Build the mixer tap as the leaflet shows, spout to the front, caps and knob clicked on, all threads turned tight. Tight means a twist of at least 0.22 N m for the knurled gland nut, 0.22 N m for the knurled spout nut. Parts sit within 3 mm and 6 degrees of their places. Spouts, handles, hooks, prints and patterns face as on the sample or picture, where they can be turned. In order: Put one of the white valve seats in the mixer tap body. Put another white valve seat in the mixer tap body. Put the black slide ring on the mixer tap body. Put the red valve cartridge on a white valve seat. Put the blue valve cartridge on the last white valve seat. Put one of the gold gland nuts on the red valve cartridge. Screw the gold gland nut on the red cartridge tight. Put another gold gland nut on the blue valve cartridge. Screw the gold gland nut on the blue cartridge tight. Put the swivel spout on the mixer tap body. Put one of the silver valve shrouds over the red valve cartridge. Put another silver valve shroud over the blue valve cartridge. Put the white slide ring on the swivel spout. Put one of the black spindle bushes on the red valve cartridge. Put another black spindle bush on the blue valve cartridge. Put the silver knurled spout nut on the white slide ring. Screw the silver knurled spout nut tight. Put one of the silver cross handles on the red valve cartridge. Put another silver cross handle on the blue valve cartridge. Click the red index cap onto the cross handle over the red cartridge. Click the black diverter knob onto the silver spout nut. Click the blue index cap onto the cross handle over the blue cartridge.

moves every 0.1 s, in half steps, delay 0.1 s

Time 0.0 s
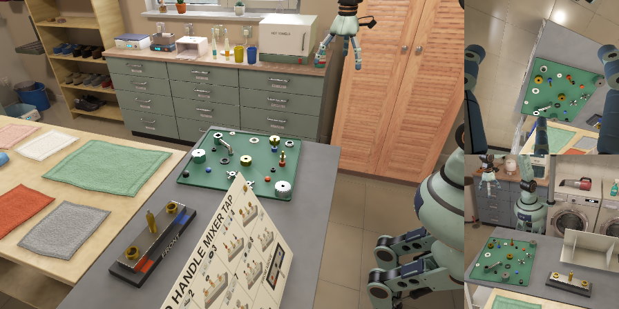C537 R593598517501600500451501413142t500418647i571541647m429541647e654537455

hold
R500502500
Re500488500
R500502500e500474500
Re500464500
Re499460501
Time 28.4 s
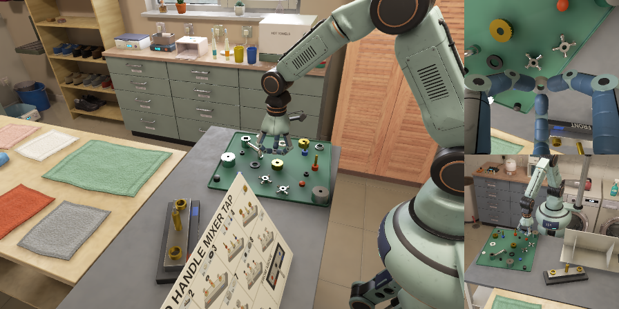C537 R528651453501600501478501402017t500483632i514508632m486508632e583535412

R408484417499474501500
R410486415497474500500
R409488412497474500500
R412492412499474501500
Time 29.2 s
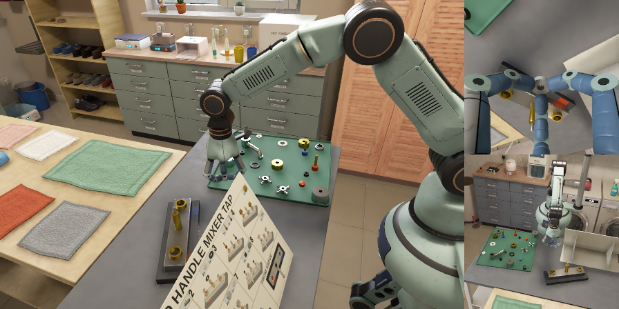C537 R488645415501600500517500401017t500483632i514508632m486508632e563545398

R420512403499476501500
R423518403499476501500
R427530404499478501500
R432544408499480501500
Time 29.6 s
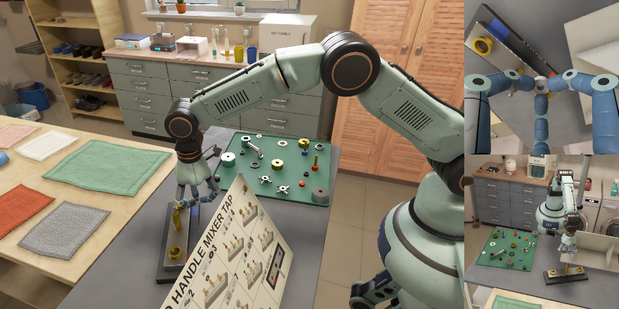C537 R468648391501600500537500407017t500483632i514508632m486508632e548562387

R445558423499480501500
R460568442499482501500
R479562467500484503500
R491548486500486503500
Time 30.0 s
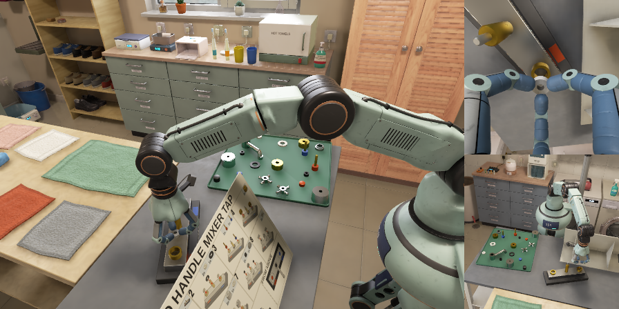C537 R457661376501600500550500413017t500483632i514508632m486508632e540578380

R497526497499492501500
Rt500507495i495495496m505494495
hold
hold
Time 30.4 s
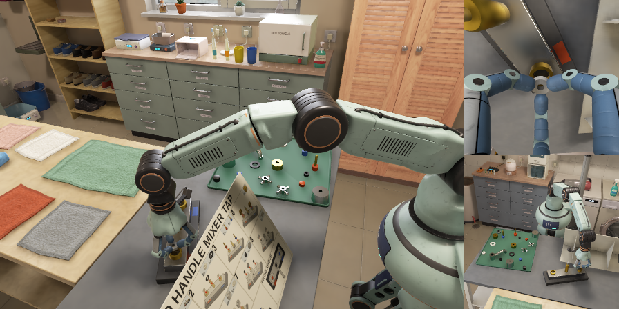C537 R456666375500600500554500416018t500483632i515507632m485507632e539580380

R500506500500500503500
R501512499502500504500
R501514499502500504500
R501514499502500504500
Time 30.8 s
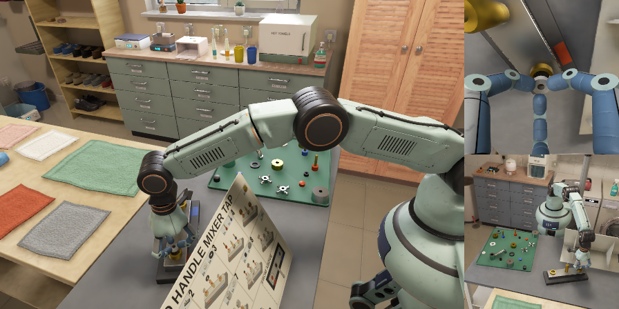C537 R456667375499600500554501416018t500483632i515507632m485506632e539579380

R500514500
R500512500
R500510500
R500508500
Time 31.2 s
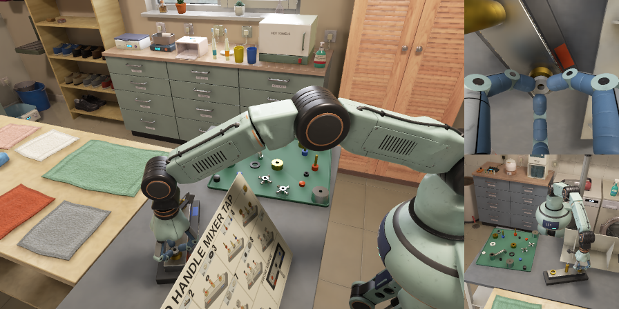C537 R456670375497600501554503416018t500483632i515507632m485506632e539579380

hold
Rt500506496i494495496m507496496
hold
hold
Rt500503498i497497498m504498498
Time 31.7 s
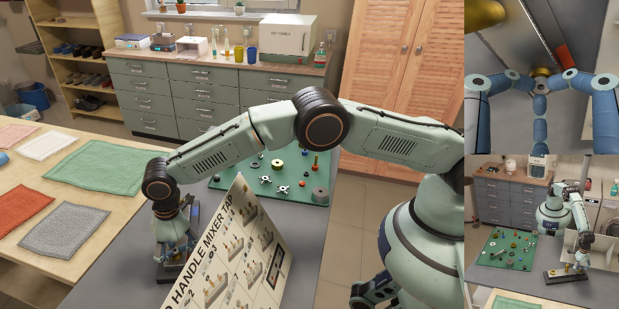C537 R456671375497600501554503416018t500483631i515507632m484506631e539579380

Rt500501500i499500500m501500500
Rt500498500i502501500m498501500
Rt500496500i504502500m496502500
Rt500496500
Ri503502500m497502500
Rt500498501i501502501m499502501
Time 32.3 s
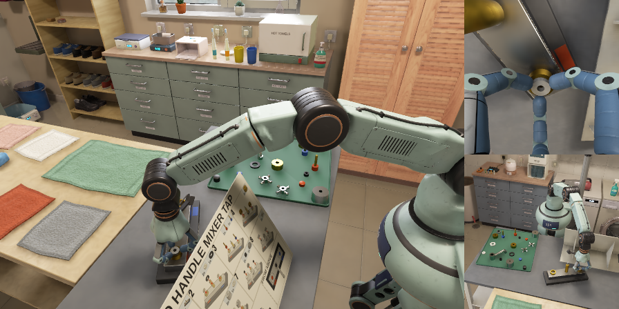C537 R456671375497600501554502416025t500479632i518509632m481508631e539579380

Ri501502501m500502501
Rm500502501
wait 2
R501490499i500501500
R504480493499500499500
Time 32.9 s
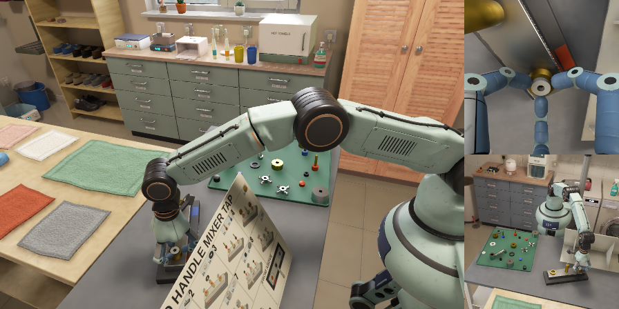C537 R456671375497600501554502416028t500478633i519511632m481510632e540579380

R512484481m500501500
R520498472500500497500
R516516479
R507528490500500497500
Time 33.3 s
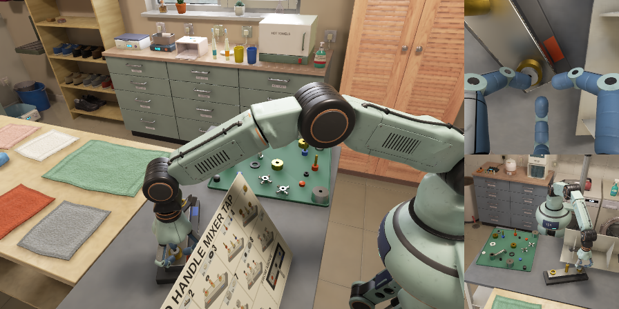C537 R459670370498600501554501416029t500477633i519511632m481511632e541576378

R501528499
R500524500
R500516500499500499500
Rt500497503
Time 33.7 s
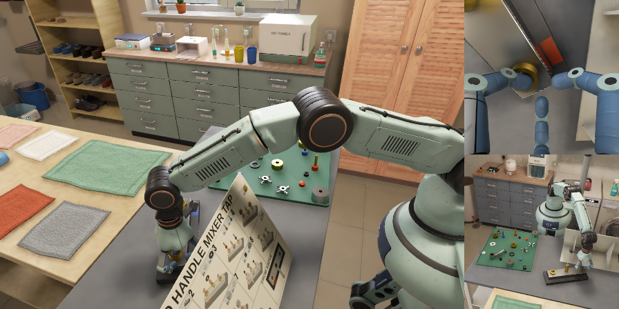C537 R459673370499600501554501416028t500479631i519511632m481511632e540578377

hold
hold
R503490503498502496500t500497504
R506464508498506496500t500496504
R517438529499514499500t500498502
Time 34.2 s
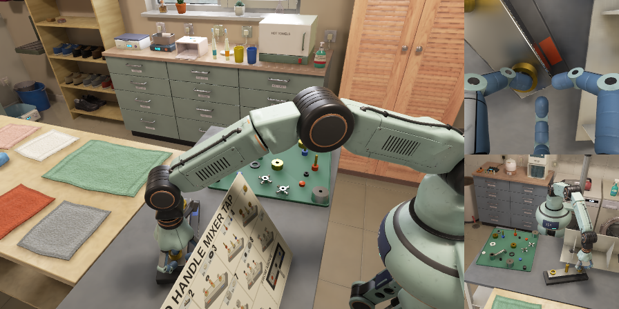C537 R460671370500600501553501415029t500477634i519511632m481511632e541576378

R534428555499522499500t500501499
R549438580500526500500
R558456596500530500500
R560472603499532499500t500501499
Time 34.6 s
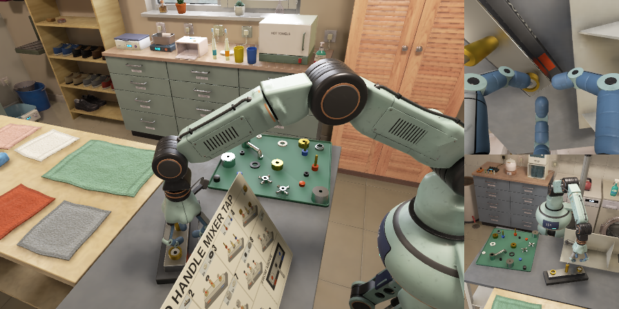C537 R468658383499600500538501408029t500477633i519511632m481511632e550559386

R559482608499532499500
R559490610501534499500
R558494612501536499500
R555498612501538499500
